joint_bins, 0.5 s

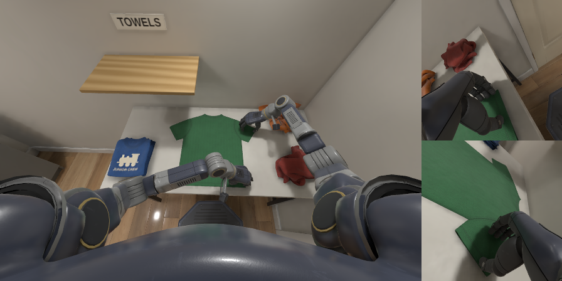R joints 36 51 -62 43 83 -73 -87, 560 -221 21, 0 0 -100, 18 98 0, 50, tips 15 15 124, 21 79 125, 4 79 125, -12 80 122, -27 82 109. L joints 20 24 -91 94 36 -58 -22, 256 -132 22, 0 0 -100, 1 100 0, 44, tips 15 -17 124, 21 -76 125, 4 -77 125, -12 -77 122, -27 -79 109. Torso joints 631. Base. Head 0 60. Camera 100 -1 695, 50 0 -87, 0 -100 0

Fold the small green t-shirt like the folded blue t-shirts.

126 127 129 123 128 130 124 132 128 128 128 128 128 128 128 128 128 128 128 128 128 128 128 129 127 127 124 128 131 126 118 128 128 128 128 128 128 128 128 128 128 128 128 128 128 128 128 128 128 128 128 128
